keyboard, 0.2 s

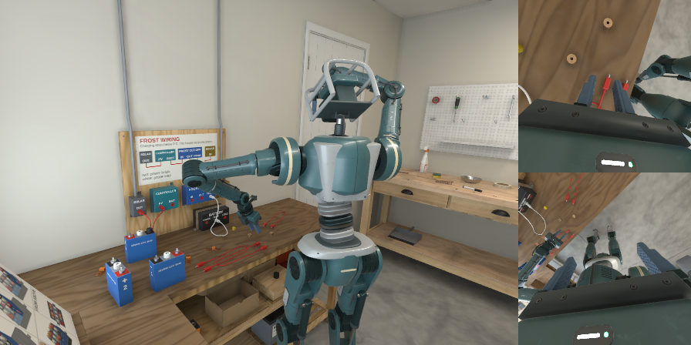R 324 16 1363, 0 100 0, 97 0 26, 110. L -3 573 1244, 33 88 35, 74 -1 -67, 32. Base. Camera 654, 1 22 97, 100 -3 0

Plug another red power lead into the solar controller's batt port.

L> d7 f12 s6 e4
